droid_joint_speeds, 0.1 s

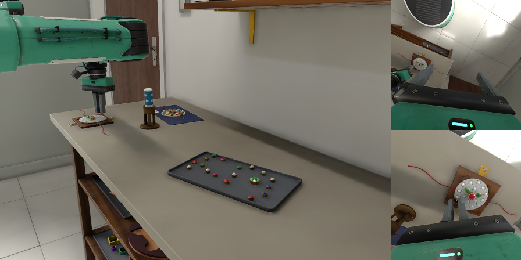R joints 88 1 -99 76 -89 81 -124, 584 113 853, 0 -1 -100, -33 94 -1, 11. L joints 151 72 -128 120 114 -100 44, 427 392 1112, 0 0 -100, 0 100 0, 110. Torso joints 577. Base. Camera -57 -948 1174, 70 64 -32, 67 -74 0

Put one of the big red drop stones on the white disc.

[-0.06, -0.50, 0.02, -0.64, 0.03, 0.03, -0.35, 0.92, 0.00, 0.00, 0.00, 0.00, 0.00, 0.00, 0.00, 0.00, 0.000, 0.000, 0.000, 0.00]
